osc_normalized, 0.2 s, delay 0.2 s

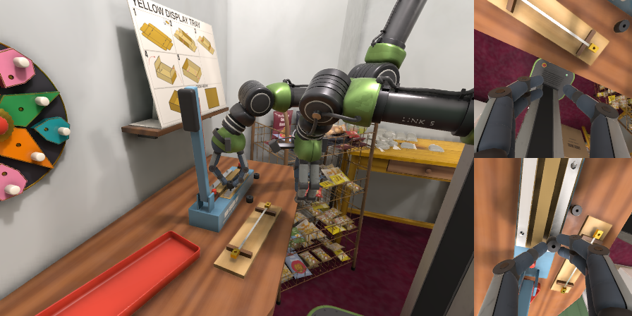R 511 67 93, -5 -2 -100, -94 -33 5, 14, tips 0 -17 144, 12 14 146, -12 14 146. L 315 107 118, 0 0 -100, 32 -95 0, 30, tips 0 24 145, 12 -23 146, -12 -23 146. Base. Camera 296 620 382, 31 -88 -35, -94 -34 2

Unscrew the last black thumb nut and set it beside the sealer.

[0.000, 0.000, 0.000, 0.000, 0.000, 0.000, 1.00, 0.000, 0.000, 0.000, 0.000, 0.000, 0.000, 0.000, 0.000, 0.000, 0.000, 0.000, 0.000, 0.000, 0.000, 0.000, 0.53, 0.000, 0.000, 0.000, 0.000, 0.000, 0.000, 0.000, 0.000, 0.000, 0.000, 0.000, 0.000]
